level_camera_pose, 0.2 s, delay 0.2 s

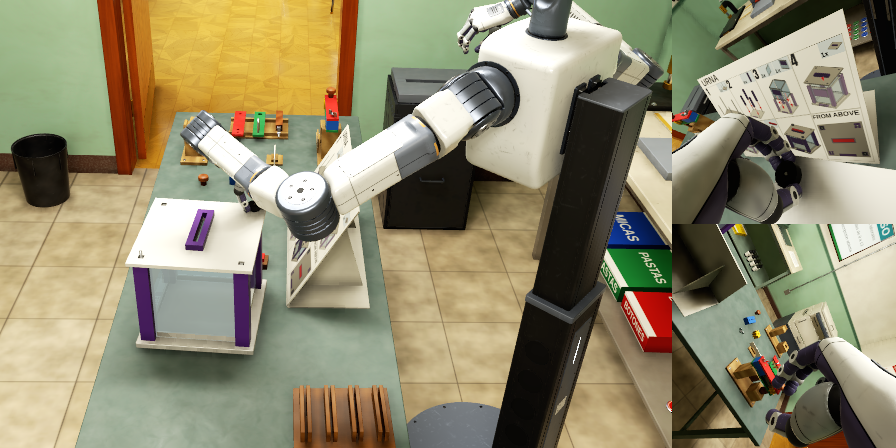R 397 710 1978, -25 90 36, -95 -15 -28, 22, tips 15 28 124, 24 65 125, 6 66 125, -10 41 66, -21 39 59. L -137 895 1442, 0 100 1, -80 1 -60, 21, tips 16 -30 123, 24 -66 125, 6 -66 124, -10 -43 55, -22 -42 50. Base. Camera 1134, 3 54 84, 100 -5 0
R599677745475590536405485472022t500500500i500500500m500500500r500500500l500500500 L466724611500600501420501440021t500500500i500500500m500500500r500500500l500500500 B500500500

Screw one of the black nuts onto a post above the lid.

R600677745475590536405485472022t500499500m500501500 L466724611500600500403500475006t502478492i498511497m500509497r500501500l501501501
